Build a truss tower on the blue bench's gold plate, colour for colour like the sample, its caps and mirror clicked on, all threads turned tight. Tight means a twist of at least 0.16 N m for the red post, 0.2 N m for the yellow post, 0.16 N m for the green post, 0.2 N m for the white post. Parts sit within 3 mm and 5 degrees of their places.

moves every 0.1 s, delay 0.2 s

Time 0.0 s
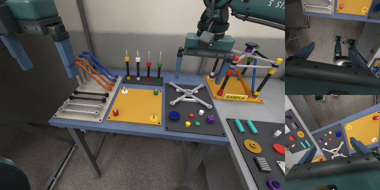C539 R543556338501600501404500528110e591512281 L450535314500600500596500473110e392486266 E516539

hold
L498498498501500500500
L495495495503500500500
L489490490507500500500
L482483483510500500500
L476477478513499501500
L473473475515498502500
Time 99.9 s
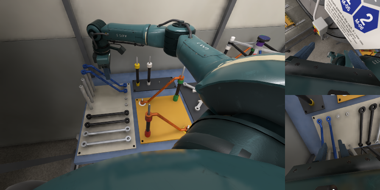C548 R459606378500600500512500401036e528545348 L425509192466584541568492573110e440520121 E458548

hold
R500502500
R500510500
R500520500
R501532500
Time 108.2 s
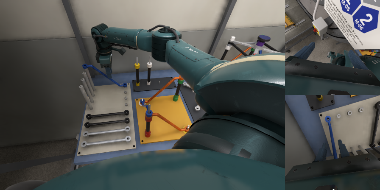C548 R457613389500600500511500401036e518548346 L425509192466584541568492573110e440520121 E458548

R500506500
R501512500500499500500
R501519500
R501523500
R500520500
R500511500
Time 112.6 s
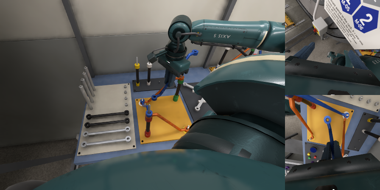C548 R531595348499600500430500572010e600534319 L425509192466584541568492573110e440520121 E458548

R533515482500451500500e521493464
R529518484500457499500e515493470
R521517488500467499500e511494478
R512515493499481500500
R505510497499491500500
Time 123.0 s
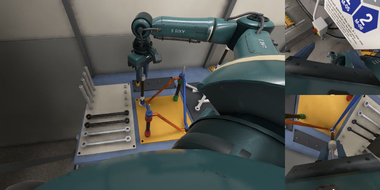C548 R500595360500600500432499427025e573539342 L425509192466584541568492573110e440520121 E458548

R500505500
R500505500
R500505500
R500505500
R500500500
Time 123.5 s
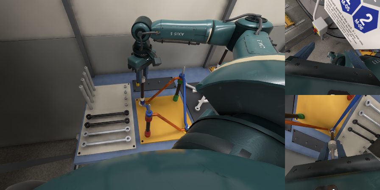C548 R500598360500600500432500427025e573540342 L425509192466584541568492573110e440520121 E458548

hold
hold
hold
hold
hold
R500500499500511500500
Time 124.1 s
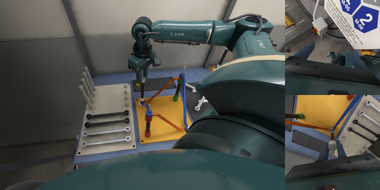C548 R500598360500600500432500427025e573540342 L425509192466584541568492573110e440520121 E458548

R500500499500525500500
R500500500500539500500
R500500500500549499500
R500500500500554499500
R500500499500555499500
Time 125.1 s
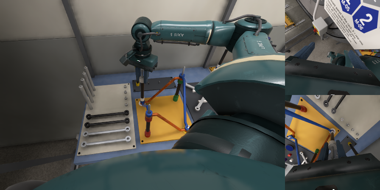C548 R500598360500600500427500568025e573540342 L425509192466584541568492573110e440520121 E458548

R500500499499556499500
R500500499499556499500
R500500499500556499500
R500500499500555499500
R500500499499556499500e501499500
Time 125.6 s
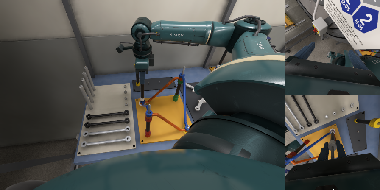C548 R500598360500600500522500598025e573541341 L425509192466584541568492573110e440520121 E458548

R500500499499556500500
R500500499500556499500
R500500499500556499500
R500500499500556500500
R500500499500556500500e501498500
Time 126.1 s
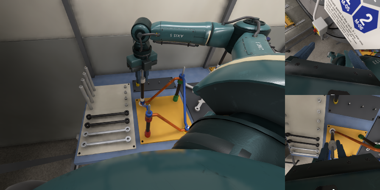C548 R500598360500600500595500531025e573542341 L425509192466584541568492573110e440520121 E458548

R500500499499556499500
R500500499500555499500
R500500499500555500500
R500500499500556500500
R500500499500552499500
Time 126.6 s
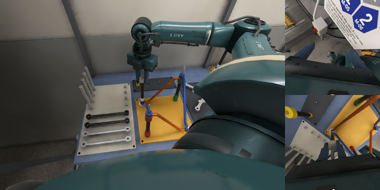C548 R500598360500600500575500434025e573541341 L425509192466584541568492573110e440520121 E458548

R500500499500533499500
R500500499500512500500
hold
hold
R499500499500499500511
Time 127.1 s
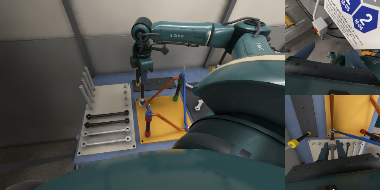C548 R500598360500600500533500406025e573542341 L425509192466584541568492573110e440520121 E458548

hold
hold
R500500500500500500500
R501500501500496500500
R501500501500477500500
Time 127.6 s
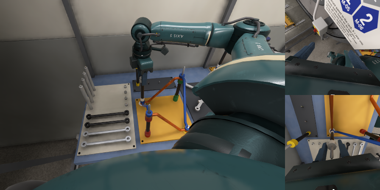C548 R500598360500600500534500406036e573542341 L425509192466584541568492573110e440520121 E458548

R500500500500457500500e501497500
R500500500500448500500
R500500500500446500500
R500500500500445500500
R500500500500445500500
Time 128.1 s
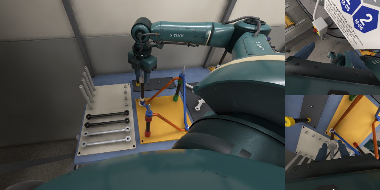C548 R500598360500600500588500453036e573541341 L425509192466584541568492573110e440520121 E458548

R500500500500445500500
R500500500500446500500e501498500
R500500500500446500500
R500500500500446500500
R500500500500445500500
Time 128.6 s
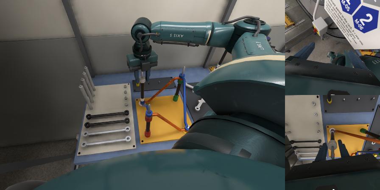C548 R500598360500600500587500550036e573541342 L425509192466584541568492573110e440520121 E458548

R500500500500446500500
R500500500500446500500e501497500
R500500500499445500500
R500500500499445500500
R500500500500445501500
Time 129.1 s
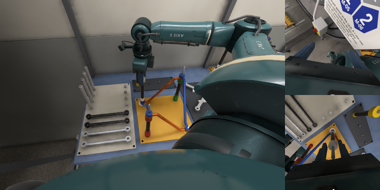C548 R500598360500600500503500600036e573540342 L425509192466584541568492573110e440520121 E458548

R500500500500445501500
R500500500500446500500
R499500500500445500500e498498501
R500500500500445500500
R500500500500445500500
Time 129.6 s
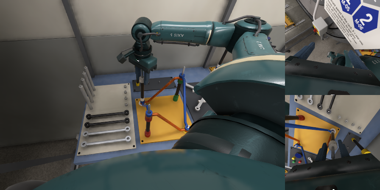C548 R500598360500600500416500555036e573540342 L425509192466584541568492573110e440520121 E458548

R500500500500445500500
R500500500500445500500
R500500500500449500500
R500500500500468500500
R500500500500488500500
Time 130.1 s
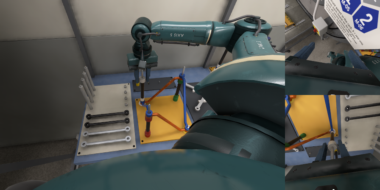C548 R500598360500600500409500459036e573541341 L425509192466584541568492573110e440520121 E458548

hold
hold
R500500500500501500464
hold
R500500500500500500500
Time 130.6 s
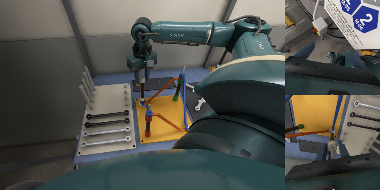C548 R500598360500600500414500450032e573541341 L425509192466584541568492573110e440520121 E458548

hold
R499500500500503500500
R500500500500521500500e501497500
R500500500500541500500
R500500500500550500500
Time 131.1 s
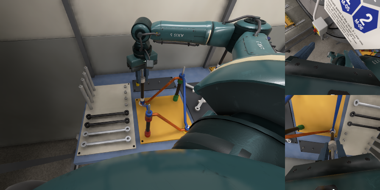C548 R500598360500600500408500461025e573540342 L425509192466584541568492573110e440520121 E458548

R500500500500551500500
R500500500500552500500
R500500500500552500500
R500500500500551500500e501497500
R500500500500551500500
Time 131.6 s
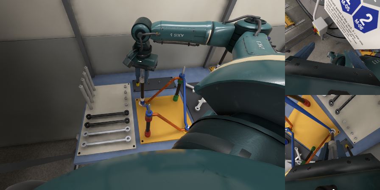C548 R500598360500600500415500553025e573541341 L425509192466584541568492573110e440520121 E458548

R500500500500552500500
R500500500500553500500
R500500500500552500500
R501500499500552500500
R501500499500552500500
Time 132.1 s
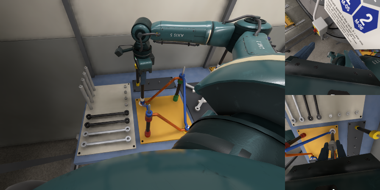C548 R500598360500600500494500600025e573541341 L425509192466584541568492573110e440520121 E458548

R501500499499551500500
R500500499499552500500
R500500499500552500500e498497501
R500500499500552500500
R500500499499552500500
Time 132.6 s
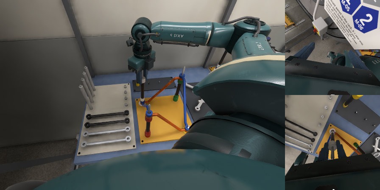C548 R500598360500600500579500561025e573541341 L425509192466584541568492573110e440520121 E458548

R500500498500552500500
R500500498500552500500
R500500498499551500500
R500500498500551500500
R500500498500552500500
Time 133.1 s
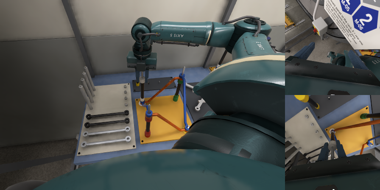C548 R500598360500600500595500470025e573541341 L425509192466584541568492573110e440520121 E458548

R499500499500548500500e501499500
R499500499500531500500
hold
hold
hold
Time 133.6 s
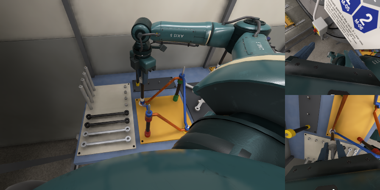C548 R500598360500600500557500418025e573541341 L425509192466584541568492573110e440520121 E458548

R499500499500500500511
hold
hold
R500500500500499500500
R500500500500488500500
R500500500500468500500
